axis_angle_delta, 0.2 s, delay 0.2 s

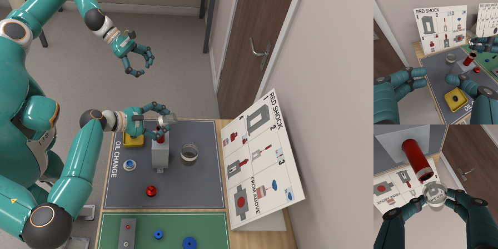R 535 -3 240, 83 38 -41, -20 88 43, 33, tips 0 -25 145, 12 25 146, -12 25 146. L 466 199 275, 74 -36 -57, -43 -90 0, 30, tips 0 24 129, 12 -23 130, -12 -23 131. Base. Camera 543 -592 972, 7 62 -78, 100 -2 7

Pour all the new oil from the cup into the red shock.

right position: 0.4 -0.2 -0.3; rotation: 0.06 0.96 -0.27 8.7; gripper: 1.8; thumb: 0.0 1.0 -0.2; index: 0.0 -1.0 -0.3; middle: 0.0 -0.8 -0.2
left position: 0.0 0.0 0.0; gripper: 3.1; thumb: 0.0 0.0 0.0; index: 0.0 0.0 0.0; middle: 0.0 0.0 0.0
base: 0.0 0.0 0.0
